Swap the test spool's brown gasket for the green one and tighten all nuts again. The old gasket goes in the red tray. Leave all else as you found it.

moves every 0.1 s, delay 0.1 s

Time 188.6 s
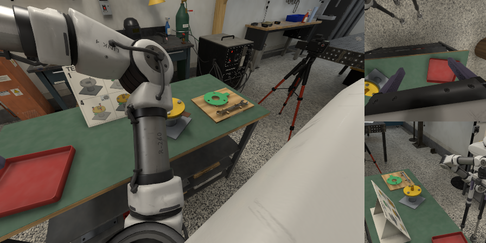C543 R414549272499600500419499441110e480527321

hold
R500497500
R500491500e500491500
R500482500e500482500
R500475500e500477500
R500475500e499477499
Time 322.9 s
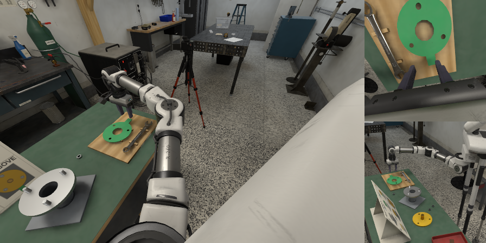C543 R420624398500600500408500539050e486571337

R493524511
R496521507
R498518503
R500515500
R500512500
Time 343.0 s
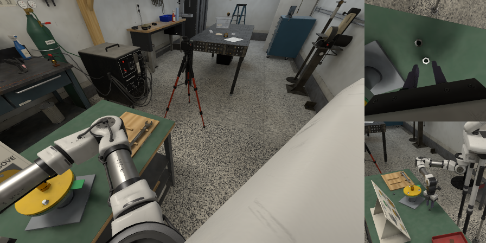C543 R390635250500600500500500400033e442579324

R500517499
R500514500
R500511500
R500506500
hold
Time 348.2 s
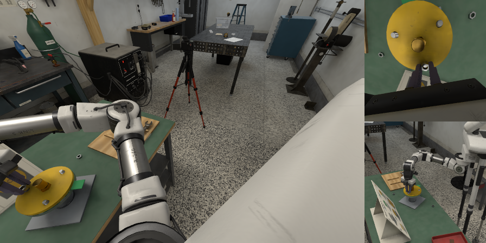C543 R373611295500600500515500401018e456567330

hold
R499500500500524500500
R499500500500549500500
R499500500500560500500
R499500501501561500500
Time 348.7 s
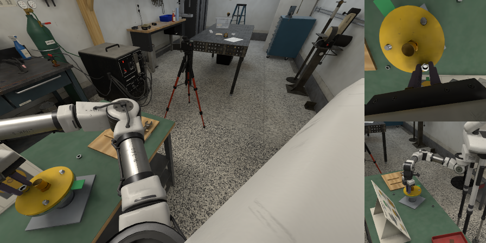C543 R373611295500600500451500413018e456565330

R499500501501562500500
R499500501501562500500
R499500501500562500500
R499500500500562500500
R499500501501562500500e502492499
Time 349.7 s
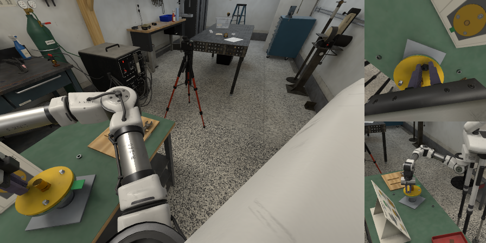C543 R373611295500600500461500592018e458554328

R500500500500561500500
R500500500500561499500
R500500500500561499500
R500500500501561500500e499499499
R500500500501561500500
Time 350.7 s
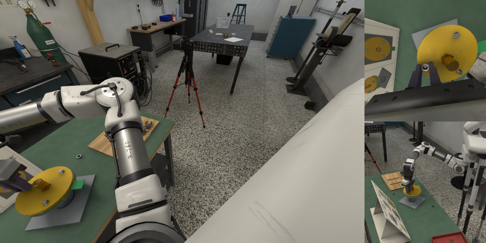C543 R373612295500600500599500486018e458548326

R499500500500537500500
hold
R499500500500502500500
hold
hold
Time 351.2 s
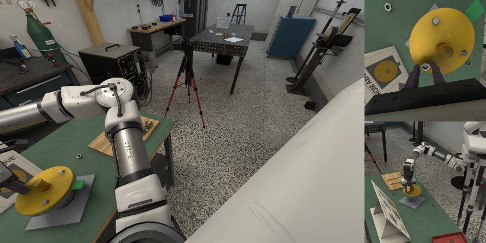C543 R373612295500600500589500455029e458549327

R501500500
hold
hold
hold
R500500500500476500500
R500500500500452500500
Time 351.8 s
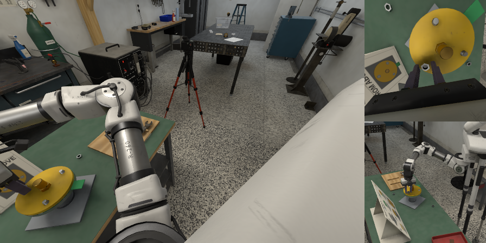C543 R373612295500600500594500466029e458550327

R500500500500441500500
R499500500500440500500
R500500500500440500500
R500500500500440500500e499516504
R500500500500440500500
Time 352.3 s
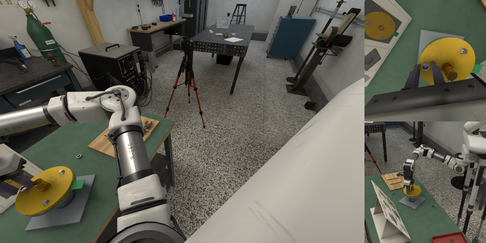C543 R373612295500600500574500567029e457557329

R500500500500440500500
R500500500500441500500
R500500500499441500500
R500500500499440500500
R500501501500440500500
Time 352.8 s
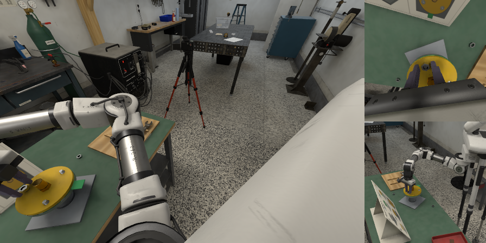C543 R373612295500600500475500597029e457562330

R500500500500440500500
R500500500500440500500
R500500500500440500500
R500500500499440500500
R500500500499440500500
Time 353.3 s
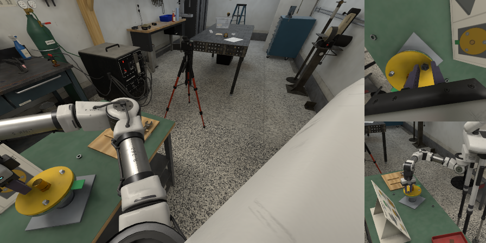C543 R373612295500600500402500522029e456566330

R500500500500440500500
R500500500500440500500e502495500
R500500500500440500500
R500500500500441500500
R500500499499440500500
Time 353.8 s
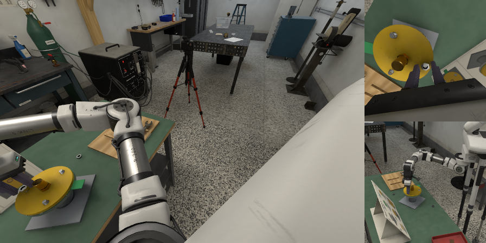C543 R373611295500600500435500424029e456567330

R500500500500440500500
R500500501500444500487
R500500500500464500500
hold
R500500500500498500500
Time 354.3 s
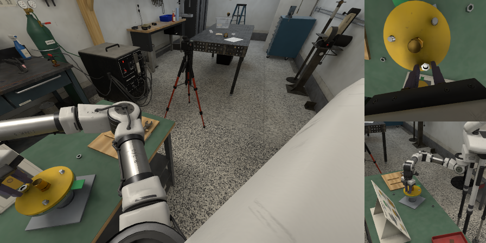C543 R373611295500600500505500400018e455569330

hold
hold
R500500500500500500497
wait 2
R500500500500525500500
R500500500500550500500
R500500500500560500500
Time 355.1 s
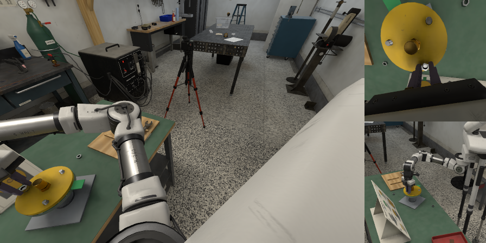C543 R373611295500600500471500404018e456567330

R500500500500561500500
R500500500500561500500
R500500500500561500500
R500500500500561500500
R500500500500561500500
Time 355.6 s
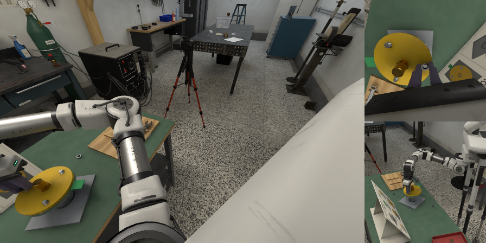C543 R373612295500600500401500483018e457563330

R500500500500561499500e500494499
R500500500500562499500
R499500500501562500500
R499500500501561500500
R499500500500561500500
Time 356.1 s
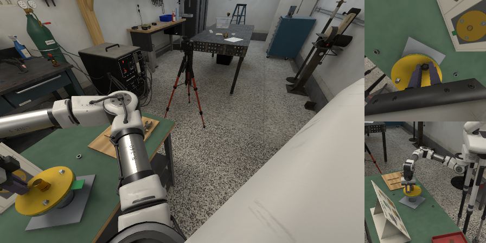C543 R373612295500600500442500581018e457558329

R499500500500561500500
R499500500501561500500
R499500500501561500500
R499500500500561500500
R499500500500561500500
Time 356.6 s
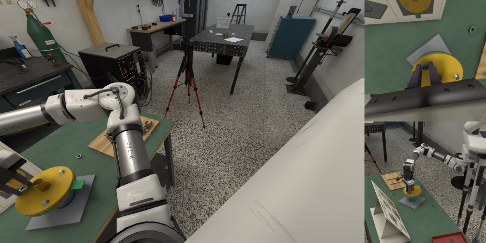C543 R373612295500600500547500588018e458551327

R499500500501561500500e501488496
R499500500501561500500e500497499
R499500500501561500500e499501500
R499500500500561500500
R499500500500561500500e500503501
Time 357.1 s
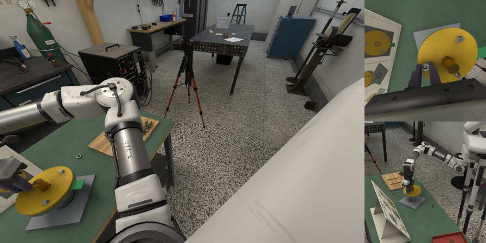C543 R373612295500600500600500497018e458548326

R500500500501557500510
R500500500500537500500e499501500
hold
R500500500500502500500
hold
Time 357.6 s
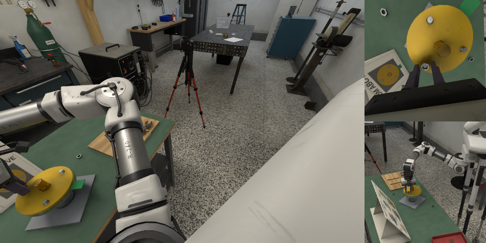C543 R373612295500600500584500445028e459548327

hold
R500500500500476500500
R500501500500451500500
R500501500500441500500
R499500500500440500500
R500500500500440500500
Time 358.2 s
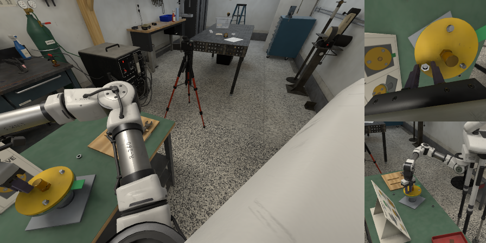C543 R373612295500600500600500508028e458553328

R500500500500440500500
R500500500500440500500
R500500500500440500500
R500500500500440500500
R500500500499440500500
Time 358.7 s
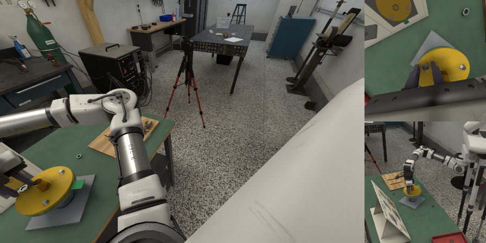C543 R373612295500600500538500592028e457559329

R500500500499441500500
R500500500500441500500e499513502
R500500500500440500500
R500500500500440500500
R500500501500440501500
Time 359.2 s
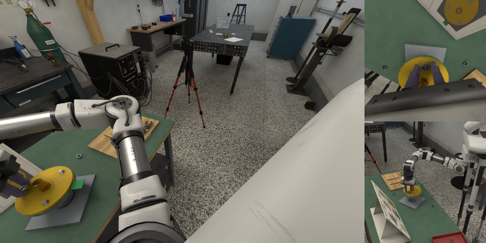C543 R373612295500600500436500577028e456564330

R501501500500440500500
R500500500500440500500
R499500500500440500500
R500500500500440500500
R500500500500440500500e502493500
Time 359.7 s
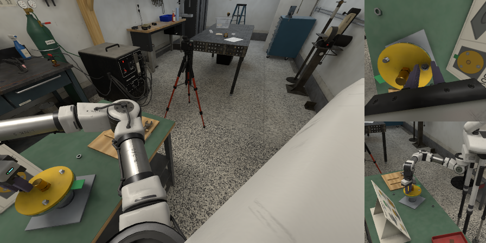C543 R373612295500600500402500478028e456568330

R500500500499440500500
R500500500500440500500
R500500500500440500500
R500500500500444500488
R500500500500465500500
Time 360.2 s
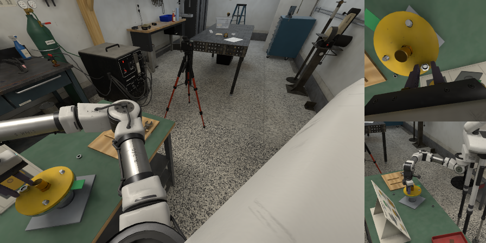C543 R373612295500600500474500403028e456568330

R500500500500487500500
hold
hold
hold
R500500500500525500497
R500500500500549499500
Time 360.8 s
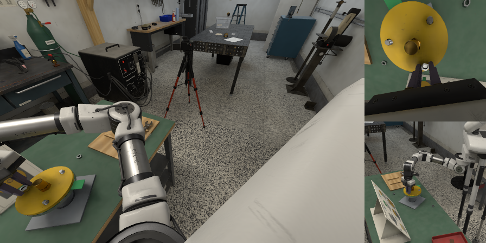C543 R373612295500600500491500400018e456568330

R500500500500560499500
R500500500501561500500
R500500500501561500500
R500500500500561500500
R500500499500561500500
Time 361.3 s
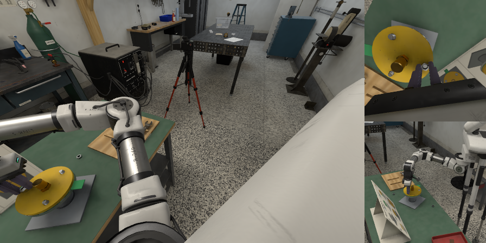C543 R373612295500600500404500472018e456563330

R500500499500561500500
R500500499500561500500
R500500499500561500500e501493499
R499500499500561500500
R499500499500561500500
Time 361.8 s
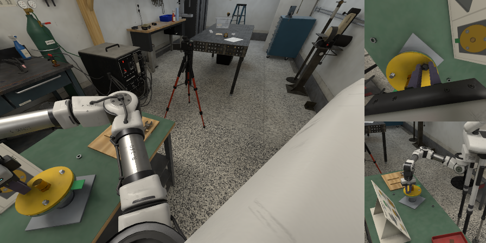C543 R373612295500600500432500573018e457559329

R499500499500561500500
R499500499500561500500
R499500499500561500500
R499500499500561500500
R499500499500561500500
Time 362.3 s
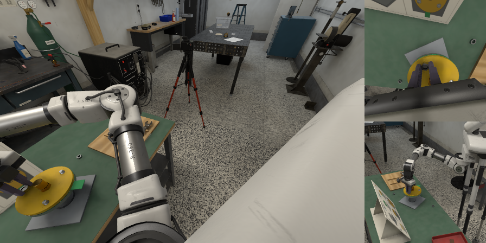C543 R373612295500600500525500597018e458552328

R499500500500561500500
R499500500501561499500e500495498
R499500500501561499500e498503500
R499500500500561500500
R499500500500561500500e500499500
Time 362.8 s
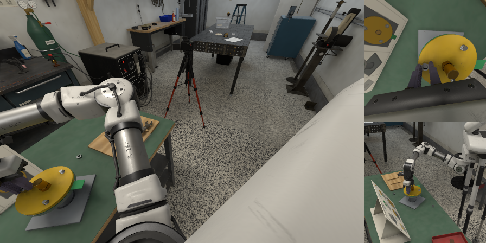C543 R373612295500600500598500520018e458548326

R499500500501562500500e498502500
R499500500501558500510
R500500500500536500500
R500500500500514500500
hold
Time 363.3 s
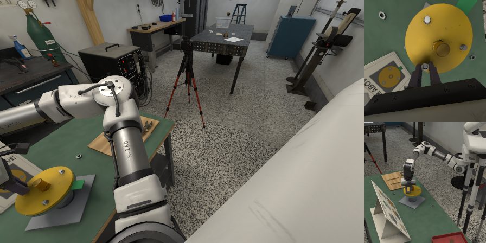C543 R373612295500600500578500437028e458547326

hold
hold
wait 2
R500500500500475500500
R500500500500451500500
R500501500499441500500
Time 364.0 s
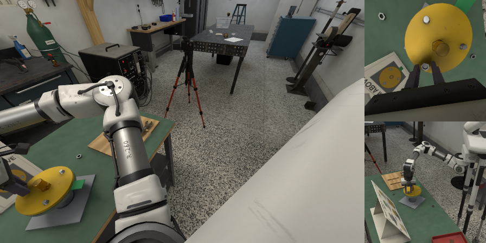C543 R373612295500600500594500467028e458549327

R500500500499441500500
R500500500500440501500
R500500500500440501500
R500500500500440500500
R499500500500440500500
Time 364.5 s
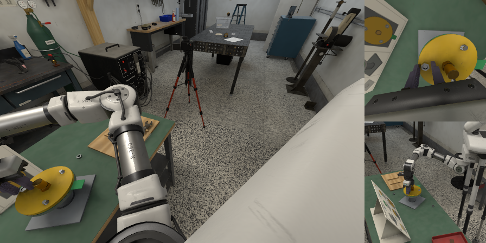C543 R373612295500600500580500559028e458556329

R500500500500440500500e498515503
R500500500500440500500
R500500500500440500500
R500500500500440500500
R500500500499440500500
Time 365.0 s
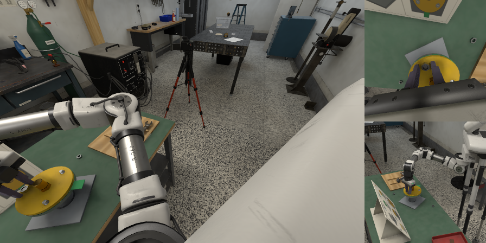C543 R373612295500600500484500599028e457562330

R500501500499441500500
R500501501500441500500
R500500500500440501500
R500499500500440500500
R500500500500440500500
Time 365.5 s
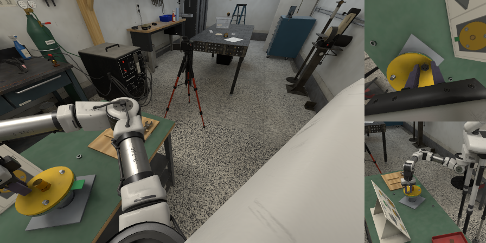C543 R373613295500600500405500532028e456566330

R500500500500440500500
R500500500500440500500
R500500500500440500500e501498500
R500500500499440500500e500493499
R500500500500440500500
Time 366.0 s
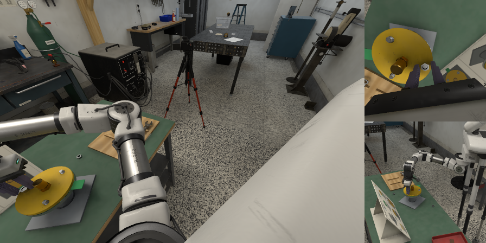C543 R373612295500600500428500430028e456566330

R500500500500444500488
R500500500500465500500
R500500500500487500500
R500500500
hold
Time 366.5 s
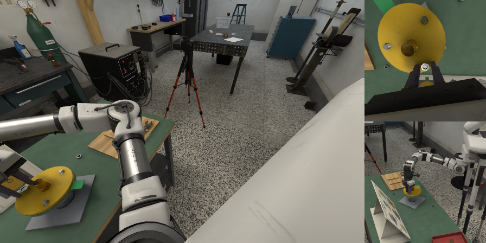C543 R373612295500600500484500401019e456567330

hold
hold
R500500500500500500497
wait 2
R500500500500524500500
R500500500500549500500
R500500500500561500500
R500500500500561500500
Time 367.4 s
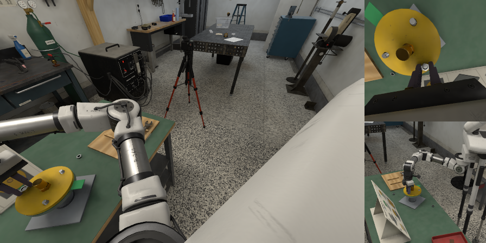C543 R373612295500600500443500418018e456565330

R500500500500561500500
R500500499500561500500
R500500499500561500500
R500500499500561499500e501493499
R500500499500561499500
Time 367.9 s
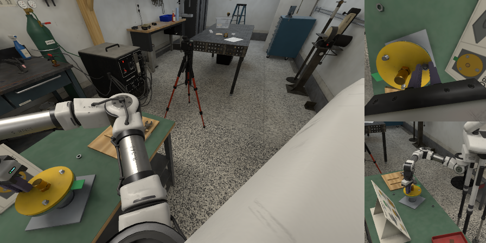C543 R373612295500600500401500515018e457560329

R499500499500561500500
R499500499500561500500
R499500499500561500500
R499500499500561500500
R499500499500561500500
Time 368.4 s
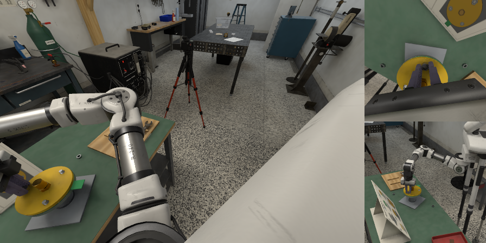C543 R373612295500600500470500595018e458554328

R499500499501561500500e501489497
R499500499501561500500
R499500499500561500500
R499500499500561500500e500490497
R499500499500561500500e499500500
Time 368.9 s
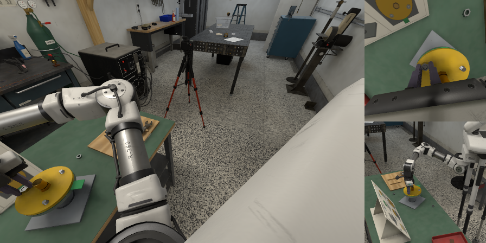C543 R373613295500600500579500561018e458548326

R499500499500561500500
R499500499500561500500e499502500
R499500499501561500500e498503500
R499500499500561500500
R500500499500557500510
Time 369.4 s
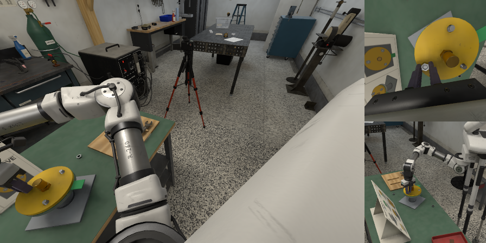C543 R373613295500600500594500466018e458548326

R500500499500537500500
hold
hold
hold
R500500501500500500500
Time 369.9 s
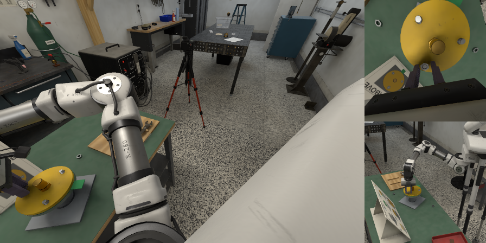C543 R373613294500600500571500429028e458545325

hold
hold
hold
R500500500500477500500
R500500500500453500500
R500501500500443500500
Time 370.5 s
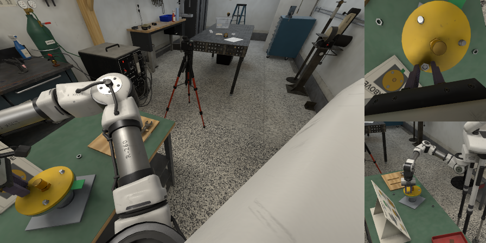C543 R373613295500600500590500455028e458547326

R500501500500443500500
R500500500499443500500e499517505
R500500500500442500500
R500500500500442500500
R500500500500443500500
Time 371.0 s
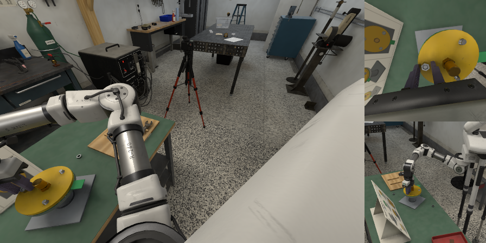C543 R373613294500600500589500546028e458555328

R500500500500443500500
R500500500500443500500
R500500500500442500500
R500500500499442500500
R500500500499443500500
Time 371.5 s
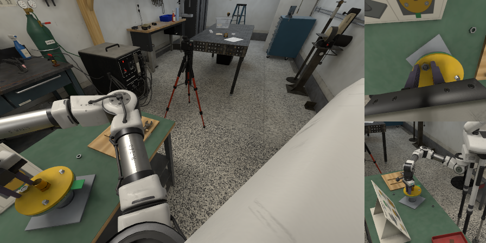C543 R373613294500600500504500600028e457560329

R500500501500443500500
R500500500500442501500
R500500500500442500500
R500500500500443500500
R499500500499443500500
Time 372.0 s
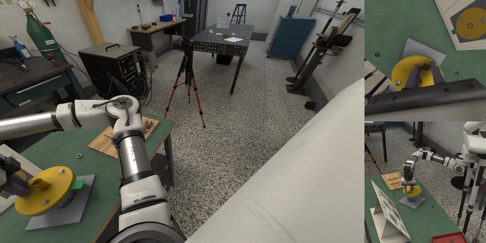C543 R373613295500600500416500554028e456564330

R500500500499443500500
R500500500500446500471
R500500500500466500500
R500500500500487500500
hold
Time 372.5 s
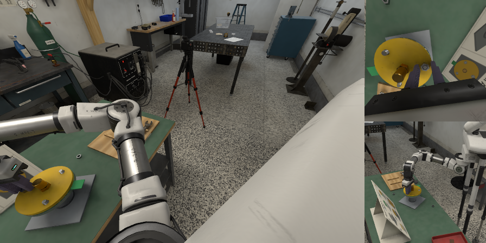C543 R373613295500600500403500475019e456567330

hold
hold
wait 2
R500500500500523500500e499502500
R500500500500545500500
R500500500501555500500
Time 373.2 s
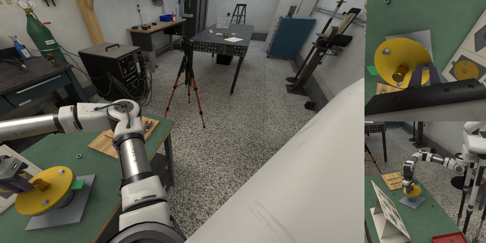C543 R373613295500600500400500496018e456567330

R500500500501555500500
R500500500500556500500
R500500500500556500500
R500500500500556500500
R500500500500556500500
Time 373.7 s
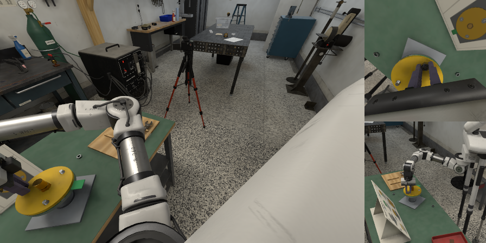C543 R373613295500600500452500588018e457563330

R500500500500556499500e500494499
R500500500500556499500
R500500500501556500500
R500500500501556500500
R500500499500555499500
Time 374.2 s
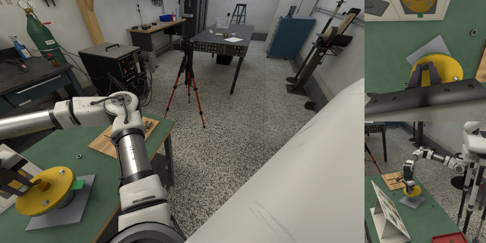C543 R373613295499600500541500591018e458558329

R500500499500555499500
R500500499500556499500
R500500499500556500500e500491497
R500500499500556499500
R500500499500554499500
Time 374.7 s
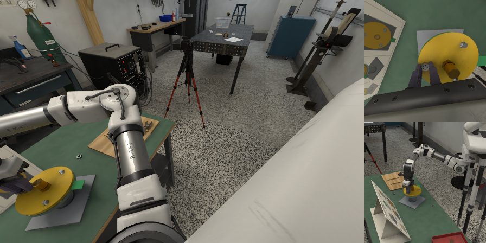C543 R373613295500600500599501514018e458552328

R500500499500543499500
R499500499500531499500
R499500499500525500500
R499500499500523500500
R500500499500515500500
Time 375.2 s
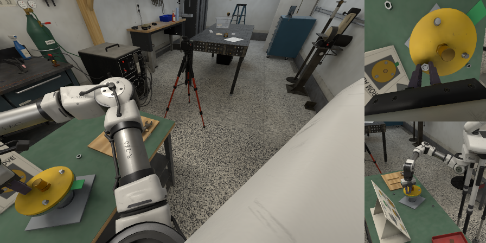C543 R373613295500600500585500447018e458547326

hold
hold
R499500499500501500514
hold
hold
hold
